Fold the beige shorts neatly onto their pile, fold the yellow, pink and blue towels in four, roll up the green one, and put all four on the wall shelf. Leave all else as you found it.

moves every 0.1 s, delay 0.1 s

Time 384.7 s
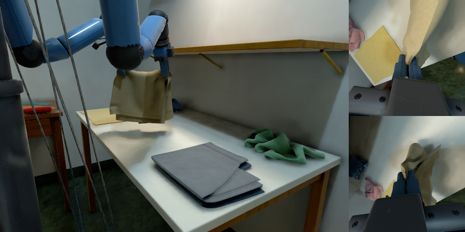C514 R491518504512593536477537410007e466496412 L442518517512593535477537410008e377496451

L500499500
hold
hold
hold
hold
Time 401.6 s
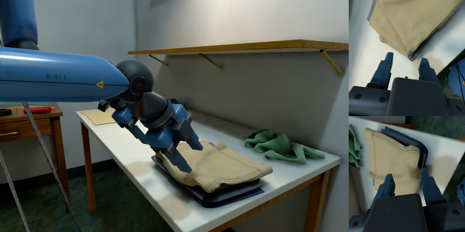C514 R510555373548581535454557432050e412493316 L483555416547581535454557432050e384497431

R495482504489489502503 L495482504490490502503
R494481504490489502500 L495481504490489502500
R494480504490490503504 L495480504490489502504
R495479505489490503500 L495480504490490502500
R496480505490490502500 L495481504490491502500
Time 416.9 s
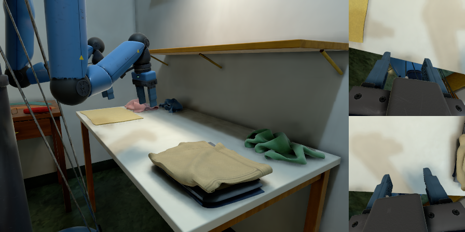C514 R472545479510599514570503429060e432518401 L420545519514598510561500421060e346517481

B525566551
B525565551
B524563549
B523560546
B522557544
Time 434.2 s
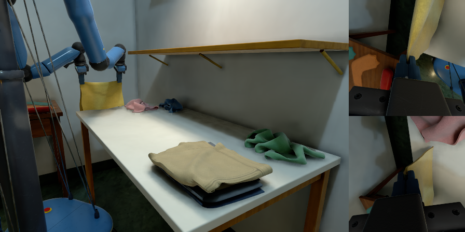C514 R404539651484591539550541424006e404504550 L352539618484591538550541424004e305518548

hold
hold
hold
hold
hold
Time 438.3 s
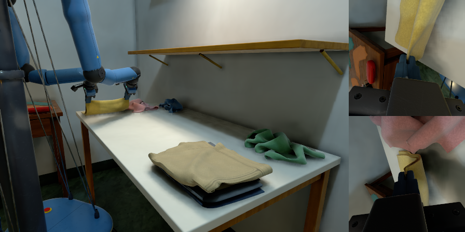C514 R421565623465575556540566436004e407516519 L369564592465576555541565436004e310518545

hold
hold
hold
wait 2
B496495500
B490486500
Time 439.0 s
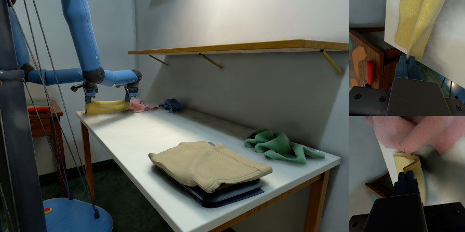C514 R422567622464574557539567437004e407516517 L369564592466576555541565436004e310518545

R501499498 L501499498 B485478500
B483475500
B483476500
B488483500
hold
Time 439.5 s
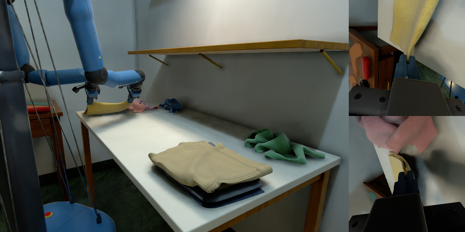C514 R429567610464574557539568438004e414516506 L376564580465576555541565436004e317518534

hold
B500500500
hold
hold
hold
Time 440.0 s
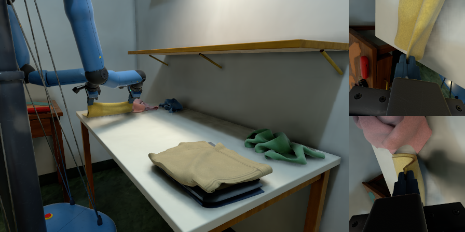C514 R430568610464574557540567437004e415516504 L376565579466577554541564435004e318518532

hold
R499504502 L499505502
R497508504501500501500 L498510503
R497510504502500501500 L498513503
R498511503502500501500 L498514501500500500500
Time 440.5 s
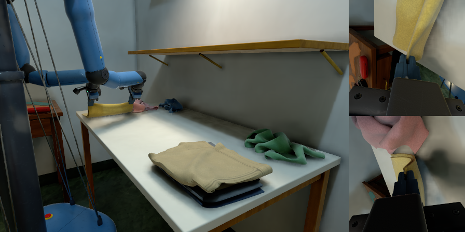C514 R430569609464573557539568438004e415516505 L377566578466576555541565436004e319518532

R498512503503500501500 L499515501
R498513503503500501500 L499516501500500500500
R498514503502500502500 L498517502
R497514504502500502500 L498517503
R497513504502500501500 L498516503499500499500
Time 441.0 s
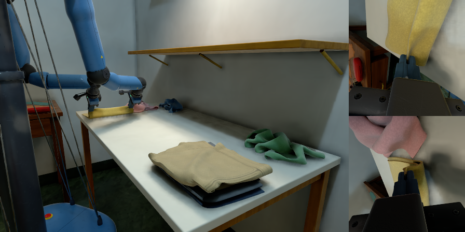C514 R429576611462570560537571441004e416516506 L376575579465576555541565436004e319518532

R498512503502500501500 L499515502
R498510503 L499513501
R499508502502500501500 L499510500
R499504501 L499506500
hold
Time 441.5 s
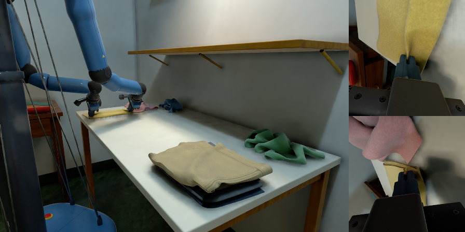C514 R428582613460567562536574443004e417515509 L376582581466577554542564435004e320517532

hold
R500500499499500499500 L500500499498500500500
R501497498498500499500 L501497497496500499500
R501495497498500499500 L501495496496500498500
R502493495498500499500 L502493495496500498500
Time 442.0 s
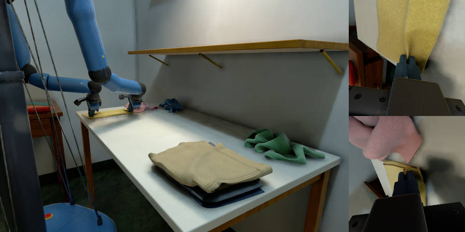C514 R428582613461568562537573443004e417515509 L376582580467578553542563434004e319517532

R503492494498500499500 L503492494496500498500
R504492494498500499500 L504493493495500498500
R505495493498500499500 L505495492495500497500
R505498492497500499500 L506498491494500497500
R506500490497500498500 L507500489494500496500
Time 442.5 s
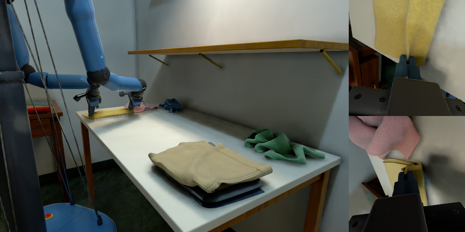C514 R430578610462571559538570440004e416516506 L377579577470583546544555429004e318518532

R507501488497500498500 L508501488493500495500
R509502487497500498500 L509502486493500495500
R509503486497500498500 L509503485493500496500
R509503486497500498500 L509503486493500496500
R508504486496500498500 L508503487493500495500
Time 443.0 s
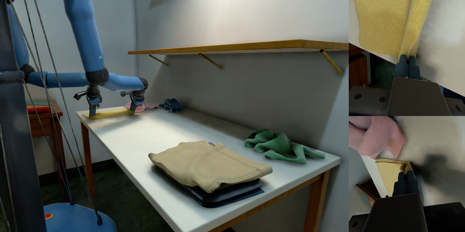C514 R434579603465576555540565436004e416517503 L382579570477591535548542423004e318518532

R507504489496500498500 L507504489494500496500
R506504492497500498500 L505505491495500497500
R504505493498500498500 L505505493496500498500
R503506494498500498500 L504506495497500498500
R503505495498500498500 L503506496
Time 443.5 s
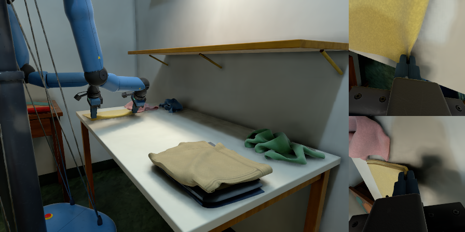C514 R437581597468580551542560432004e415517501 L385582564482595526551531420004e318518532

R502505497498500499500 L501505496498500499500
R501503498 L501503497
hold
hold
hold
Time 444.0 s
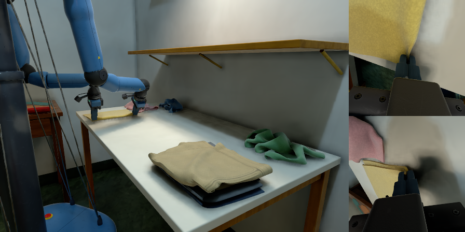C514 R438583596469581549543558431004e415517501 L386584563484596524551529419004e318518532

R500498500500500500510 L500499500500500500510
R500496500500500500512 L500498500500500500512
R500496500
R500497500500500500513 L500498500500500500516
R500497500
R500497500500500500508 L500498500500500500508
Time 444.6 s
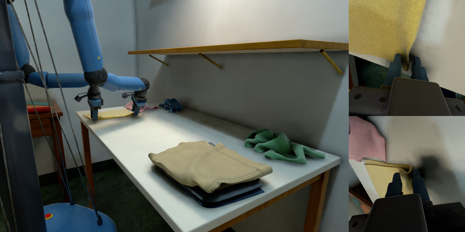C514 R438582596469581549543558431023e415517501 L386583563484596524551529419023e318518532

hold
hold
hold
R500499500
R501498498 L500498499
R502496496500500500503 L501495498500500500503
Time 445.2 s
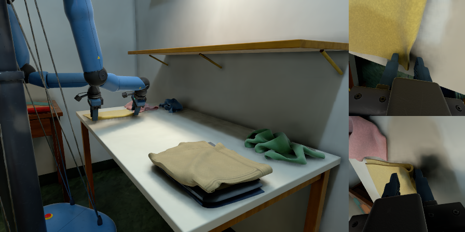C514 R439581596469581549543558431031e415517501 L386583563484596524551529419031e318518532

R504492494 L502491497
R505489492500500500504 L503487496500500500504
R505487491 L503484496
R505486492 L503484496
R504486495499499498500 L502484498499501499500
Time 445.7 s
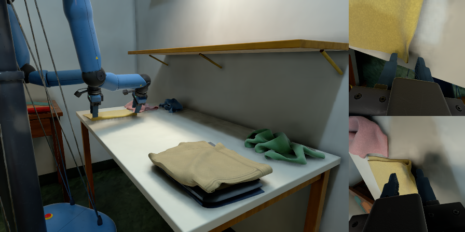C514 R441577592469581549543558431035e414517498 L388577561484596524551529419035e319518532

R501487497498497495503 L500485500499502498503
R499488497497494493500 L497486502500503498500
R497488496496492492500 L496486503500504498500
R496487495496492491500 L493486505499504498500
R494486494496492490503 L491485507499504497503
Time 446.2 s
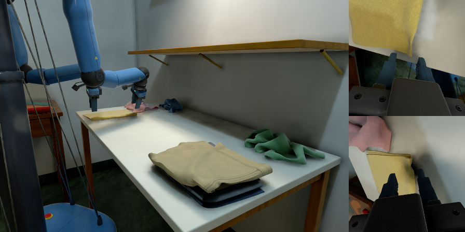C514 R441569589474587542556549433038e413518497 L387568561489596524547526416038e316518531

R492486492496492490500 L489485509499504497500
R490486492496492491500 L487485510499504498500
R489485491496492491500 L485485512499505497500
R488484490497492491504 L482485513500505497503
R486484489497492491500 L480484515500504497500
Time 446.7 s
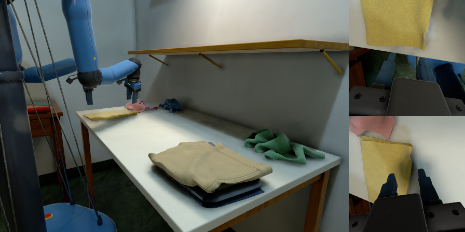C514 R436561585485593533573533440046e410518495 L380560567496597522542522412045e309518530

R485484488496492491500 L479484517499504498500
R484483487496491491500 L477484518499504498500
R483483487496491491503 L475483520500504497504
R482483486496492491500 L473483522500504497500
R480481486496492491500 L472483523500504498500
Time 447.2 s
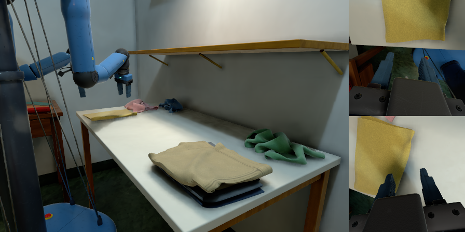C514 R427551578497597525586515451048e408518491 L367551577504598521535518408048e301518526

R479480485496492491500 L471483524499504498500
R481482486496493491500 L471483523499504498500
R488490491497496495500 L482490514
R496497497 L494497505
hold
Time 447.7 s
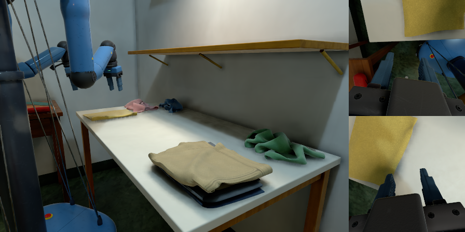C514 R418543572509598519592500461048e407518488 L355543588509598519530515406048e301518522

hold
hold
hold
B500502498
B498508491
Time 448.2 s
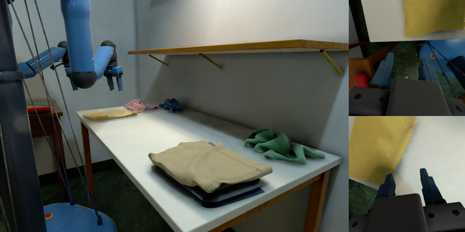C514 R418543572508598519592500461048e407518488 L355543588508598519530516406048e301518522

B497517482
B496525472
B495532464
L497500501500500499500 B493539457
B493544451
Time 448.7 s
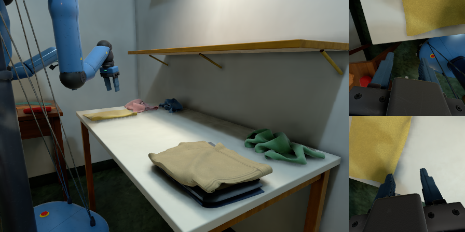C514 R414543568510598518588500452048e396518486 L352543590510598518521516404048e293518529

B493548447
B493550445
B493550444
B493548446
B493545449
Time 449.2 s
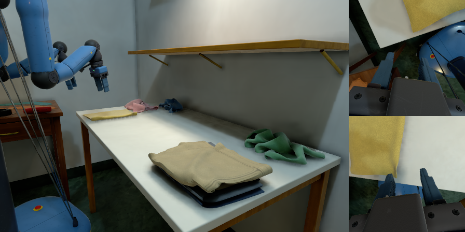C514 R404543561513598516577500437048e369518484 L347543594513598516503516401048e277518547

B494541454
B495535461
B495528469
B496520477
B498511487
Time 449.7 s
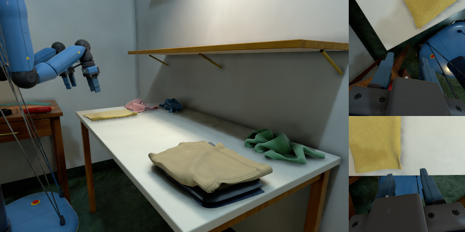C514 R393543558516598513565500424048e348518487 L343544600516598513486516402048e266518564

hold
hold
hold
hold
hold
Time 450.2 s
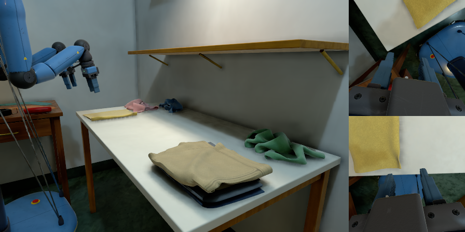C514 R393544557516598513564500423048e345518488 L344543600516598513485516402048e265518566

hold
hold
hold
hold
R499504502499496500500
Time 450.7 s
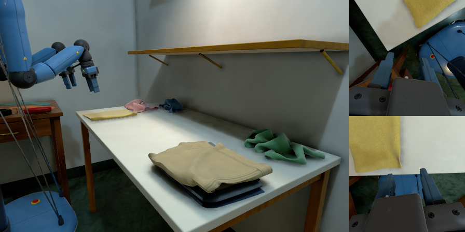C514 R393543557516598513564500423048e345518488 L343543600516598513485516402048e265518566

R496509504499492500495
R495511505498491501500
R495512505498490501491
R496513506498489501500
R496514505498488501495
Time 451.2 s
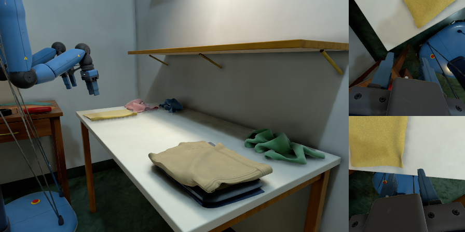C514 R391549560513598512576499434039e345518488 L343543600516598513485516402048e265518566

R496513505498487501500
R495514505498487501495
R495515505498486501500
R495514505497485501495
R495514505497485501500
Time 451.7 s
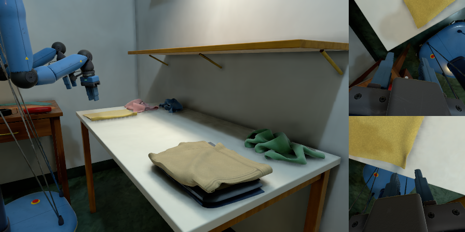C514 R389557562508599510590498456025e345518489 L343543600516598513485516402048e265518566

R496515505497484501495
R497515504497484501500
R497514503497483501494
R496514502497483501500
R497513502497483501495
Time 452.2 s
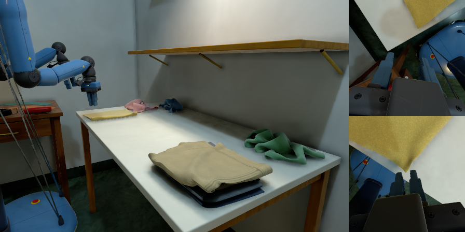C514 R387565565503600506599498486014e347518491 L343543600516598513485516402048e265518566

R498513502497482501500
R498512502497482501500
R498512500497484501500
R499511499498486501500
R500510499499489500500
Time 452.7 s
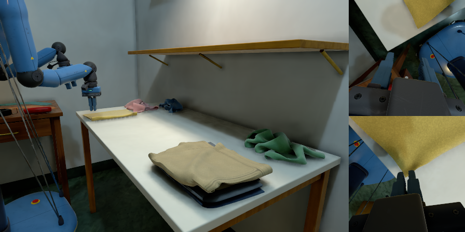C514 R385572565500600501599500515008e348518494 L343543600516598513485516402048e265518566

R501508499500492500503
R501508498500493500503
R502508498500493500503
R502508498500494500503
R501507497500494500496
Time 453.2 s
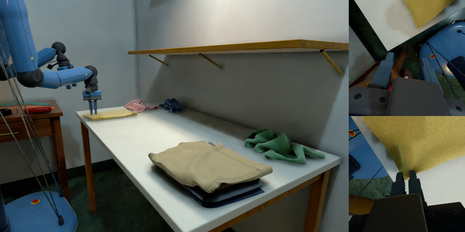C514 R386577565500600500594500533011e348518494 L343543600516598513485516402048e265518566

R502508496500496500500
R503509495500498500500
R504510493
R505509492
R504507493
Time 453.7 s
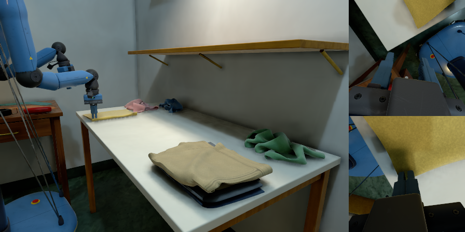C514 R388582562499600500592501538005e348518493 L343543600516598513485516402048e265518566

R503506495500500500497
R503504496
R503503497500500499507
R502502497
R501501498500500500500
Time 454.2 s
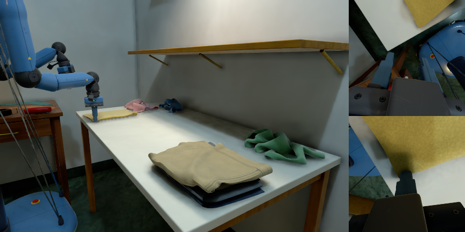C514 R389585559500600500592500538000e347518492 L343543600516598513485516402048e265518566

hold
hold
R500500499
hold
R500500500
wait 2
R501494500
R501488500
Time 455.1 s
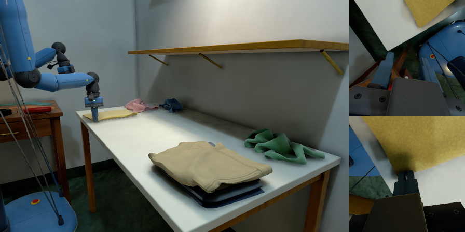C514 R390585559500600500592500538004e347518492 L343543600516598513485516402048e265518566

R502485500
R503485501
R504487502
R505489503
R507493505501499499500
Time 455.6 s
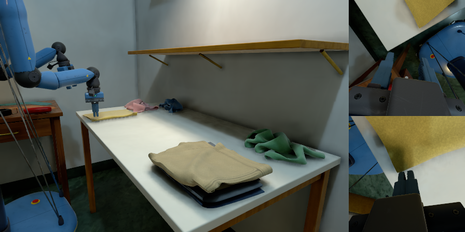C514 R391578559500600500592500538004e348518492 L343543600516598513485516402048e265518566

R510496507501498498500
R514498511501498498500
R518498514501498498500
R523497518501498497500
R527497521502498497500
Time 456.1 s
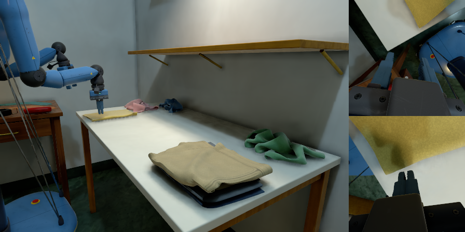C514 R398575564503600502591497541004e351518497 L343543600516598513485516402048e265518566

R530498524502498497500
R532498526501498497500
R534498527501497497500
R535498528502497497500
R535498528502498497500
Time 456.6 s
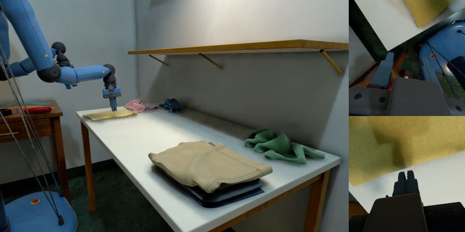C514 R414575577508600504589491545004e362514511 L343543600516598513485516402048e265518566

R533498526502498497500
R530498523502497497500
R526498520502497497500
R520499515502498497500
R515500511501498497500
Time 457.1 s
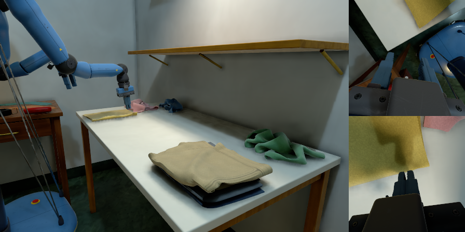C514 R431574590512599508586486548004e375505524 L343543600516598513485516402048e265518566

R512503508501498498500
R510507506500498499500
R508510503500498500500
R506510501
R504511498500499500500
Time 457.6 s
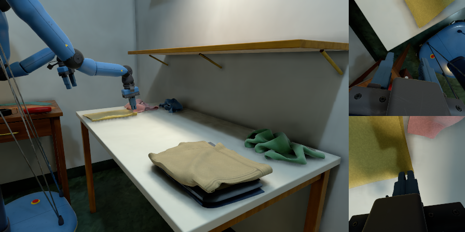C514 R438577595514599509584483552004e380500530 L343543600516598513485516402048e265518566

R504510496
R504509494
R504508493
R504506493
R503505494
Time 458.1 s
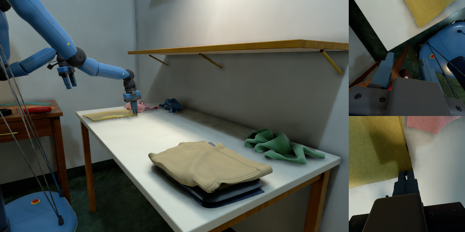C514 R441582593514599509583483553004e383498530 L343543600516598513485516402048e265518566

R503504495
R502503496
R502502498
R501502498
hold
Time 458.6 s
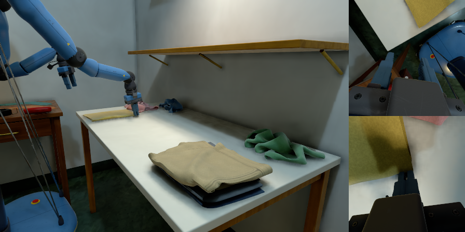C514 R442585590514599509583483553004e383498530 L343543600516598513485516402048e265518566

hold
hold
R499493499500500500505 L512504503500504501500
R499486499499500500510 L525508507500508502500
R498482499499500501500 L532510509499510502500
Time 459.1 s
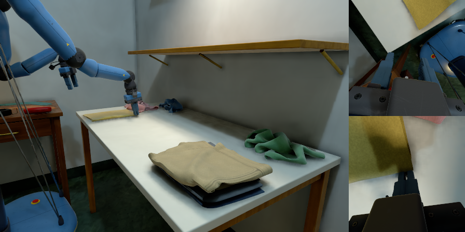C514 R442583590514599509583483553004e383499529 L347545601516598513481516403048e267518567

R496482499499500501514 L535512510499512503500
R494485497499500502500 L537514511499513503500
R491490496499500502507 L537515510499514503500
R486494496498500502500 L536516510500515503500
R479498494498500503508 L536517509500516504500
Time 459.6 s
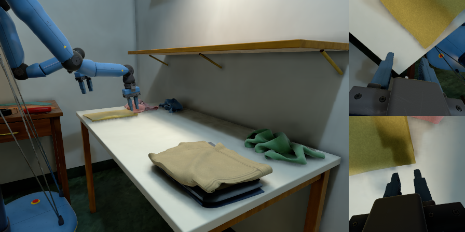C514 R439575588512599507584486553027e380502526 L367553607512599507457512411048e286518574

R472500492498500504500 L534519508499517504500
R465501490497500504507 L531520507499518503500
R462500490497500504500 L526521506499518503500
R463500490497500504507 L522521504499517504500
R469500492498500504500 L517520502500515503500
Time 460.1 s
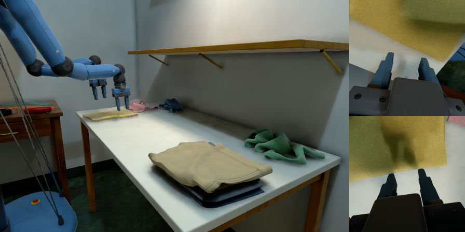C514 R421575584505600503584494553049e370508520 L384564610506600503430506429048e304513581

R476501494498500504500 L513520501500512502500
R485503497 L509521501499508502500
R492506499 L508520500499505502500
R495509500 L506519499500504501500
R496512500 L505517499500504500500
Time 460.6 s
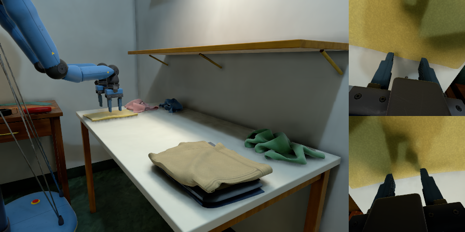C514 R412577582501600500585499553049e365511517 L390575611501600501418501443048e314508584

R498512500 L503515499499503500500
R499510500 L501512499499502501500
R499506500 L500507499
R500502500
L500500500
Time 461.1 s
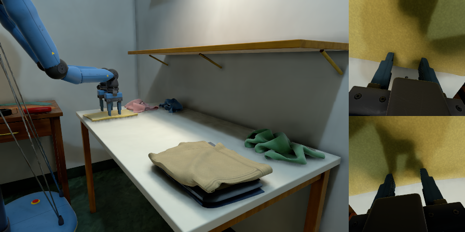C514 R411582582501600500585499553049e365511517 L391582610500600500416499446048e317506585

hold
R500500500500500501517 L500500500500500500517
R500501500 L500502500
R500503500 L500503500
R500504500 L500504500
R499503500 L500504500
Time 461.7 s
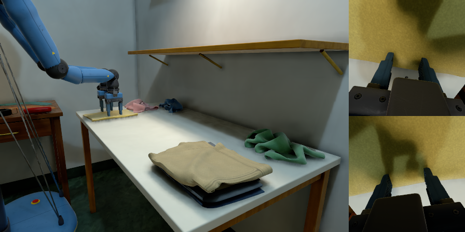C514 R411583582500600500585500553066e366511517 L391583610500600500416499446055e318506585

R499503499 L500503500
R500503499 L500503500
R500503500 L500503500
R500503500 L500504500
R500503500 L500504499
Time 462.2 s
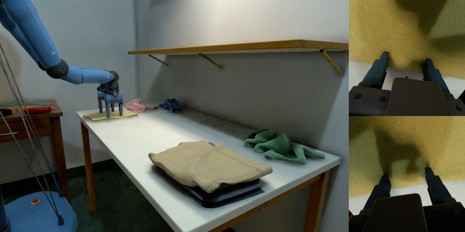C514 R411585582500600500585500553066e366511517 L391585610500600500416500446065e318506585

R500504500 L500504499
R500504500
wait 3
R500504500 L499504500
hold
R500503500
hold
